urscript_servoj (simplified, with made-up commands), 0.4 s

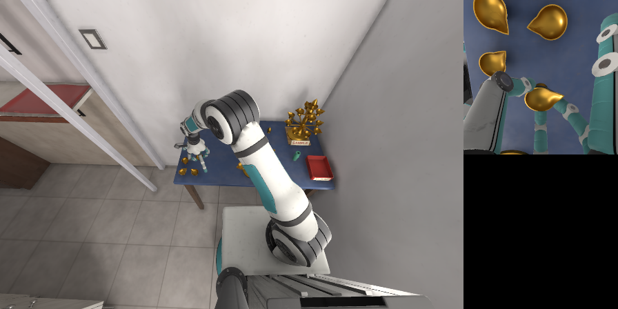R joints -39 46 91 0 42 86, 511 374 69, 0 0 -100, 68 -73 0, 34, tips 0 -25 146, 105 -34 136, 14 20 146, -15 21 146, -103 -34 137. Torso joints 692. Base. Camera 13 189 845, 55 -1 -84, -1 -100 0
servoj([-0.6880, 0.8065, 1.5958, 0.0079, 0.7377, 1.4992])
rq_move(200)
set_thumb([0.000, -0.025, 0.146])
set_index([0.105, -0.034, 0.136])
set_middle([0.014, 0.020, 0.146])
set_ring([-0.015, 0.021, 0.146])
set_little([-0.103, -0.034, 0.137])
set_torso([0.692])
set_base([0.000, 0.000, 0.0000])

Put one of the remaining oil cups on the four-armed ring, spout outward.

servoj([-0.5809, 0.6024, 1.7793, 0.0096, 0.7565, 1.5861])
rq_move(225)
set_thumb([0.000, -0.015, 0.142])
set_index([0.098, -0.032, 0.141])
set_middle([0.009, 0.013, 0.143])
set_ring([-0.010, 0.014, 0.143])
set_little([-0.099, -0.032, 0.141])
set_base([0.000, 0.000, -0.0003])
